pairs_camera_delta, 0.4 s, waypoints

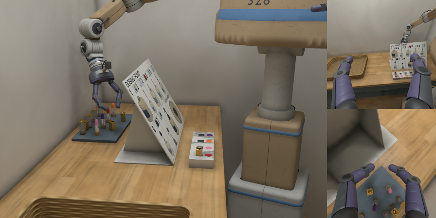R -186 -12 1220, 35 91 -21, -82 18 -55, 31, tips 0 -24 146, 0 24 147. L 367 -229 780, -97 10 21, 18 -27 95, 126, tips 0 75 146, 0 -74 147. Base. Camera 1354, -1 -95 -30

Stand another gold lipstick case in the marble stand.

R: position x=-17 y=+32 z=+93 rotation rx=+9.3 ry=-16.3 rz=+3.4 grip=+1 thumb thumb_x=+0 thumb_y=+0 thumb_z=+0 index index_x=+0 index_y=+1 index_z=+0 | L: position x=+0 y=+0 z=+0 rotation rx=+0.0 ry=+0.0 rz=+0.1 | base forward=+0 left=+0 turn_left=+0.0
